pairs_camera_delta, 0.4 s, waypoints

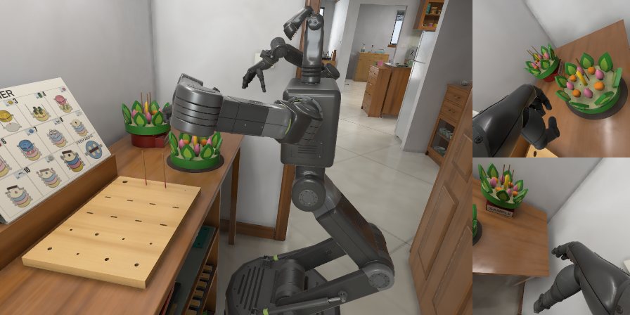R 86 -340 1444, -6 91 40, -81 -28 51, 96, tips 15 -12 123, 21 106 124, 4 106 125, -13 107 122, -28 104 102. L -204 -91 1063, -11 87 48, 50 47 -73, 6, tips 17 -32 106, 18 -62 108, 7 -43 74, -10 -40 66, -21 -39 60. Base. Camera 536, 5 -91 -40

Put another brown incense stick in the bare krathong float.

R: position x=+0 y=+0 z=-2 rotation rx=+0.1 ry=+0.0 rz=+0.0 | L: position x=-37 y=+75 z=-120 rotation rx=+0.8 ry=+0.7 rz=-1.5 grip=+1 thumb thumb_x=+0 thumb_y=+0 thumb_z=+0 index index_x=+0 index_y=+0 index_z=+0 middle middle_x=+0 middle_y=+0 middle_z=+0 ring ring_x=+0 ring_y=+0 ring_z=+0 little little_x=+1 little_y=+0 little_z=+0 | base forward=+0 left=+0 turn_left=+0.0
